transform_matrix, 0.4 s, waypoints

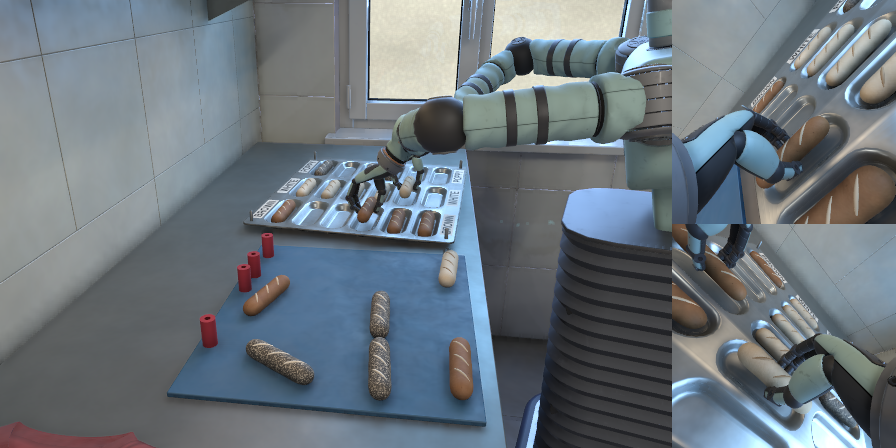R 579 -99 800, -1 0 -100, 99 16 -1, 26, tips 13 19 104, 18 57 105, 3 58 105. L 610 85 801, -1 -1 -100, -98 -19 1, 26, tips 13 -21 104, 18 -59 105, 3 -60 105. Base. Camera 154 1213 1270, 40 -83 -39, -91 -43 -1
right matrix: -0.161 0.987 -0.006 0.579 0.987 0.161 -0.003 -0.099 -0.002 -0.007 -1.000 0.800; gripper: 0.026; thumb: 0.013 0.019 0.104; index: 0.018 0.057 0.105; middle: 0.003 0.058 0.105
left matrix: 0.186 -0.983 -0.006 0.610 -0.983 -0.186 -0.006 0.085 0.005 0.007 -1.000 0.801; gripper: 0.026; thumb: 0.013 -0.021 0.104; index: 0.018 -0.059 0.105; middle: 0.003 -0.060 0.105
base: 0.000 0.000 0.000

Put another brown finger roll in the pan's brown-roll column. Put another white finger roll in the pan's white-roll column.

right matrix: -0.160 0.987 -0.006 0.579 0.987 0.160 -0.003 -0.099 -0.002 -0.006 -1.000 0.796; gripper: 0.011; thumb: 0.013 0.022 0.103; index: 0.018 0.054 0.105; middle: 0.003 0.056 0.105
left matrix: 0.186 -0.983 -0.006 0.610 -0.983 -0.186 -0.005 0.086 0.004 0.007 -1.000 0.796; gripper: 0.011; thumb: 0.013 -0.024 0.104; index: 0.018 -0.057 0.105; middle: 0.003 -0.059 0.105
